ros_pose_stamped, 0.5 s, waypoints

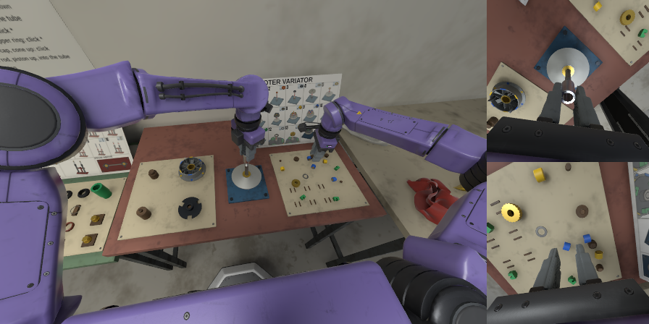R 511 -366 79, 0 0 -100, 98 -19 0, 28. L 472 -76 185, 0 0 -100, -87 -49 0, 23. Base. Head -9 53. Camera 124 -11 604, 60 -9 -80, -15 -99 0
right_pose: {position: {x: 0.5105, y: -0.3656, z: 0.0785}, orientation: {x: 0.773, y: 0.635, z: -0.001, w: 0.001}}
right_gripper: {position: 0.0277}
left_pose: {position: {x: 0.4720, y: -0.0758, z: 0.1846}, orientation: {x: 0.862, y: -0.507, z: -0.001, w: 0.002}}
left_gripper: {position: 0.0231}
base: {forward: 0.0000, left: 0.0000, turn_left: 0.000}
head: {pan: -0.150, tilt: 0.919}

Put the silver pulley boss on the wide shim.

right_pose: {position: {x: 0.5102, y: -0.3656, z: 0.0786}, orientation: {x: 0.773, y: 0.635, z: -0.001, w: 0.001}}
left_pose: {position: {x: 0.4715, y: -0.0753, z: 0.1187}, orientation: {x: 0.862, y: -0.507, z: 0.000, w: 0.002}}
left_gripper: {position: 0.0000}
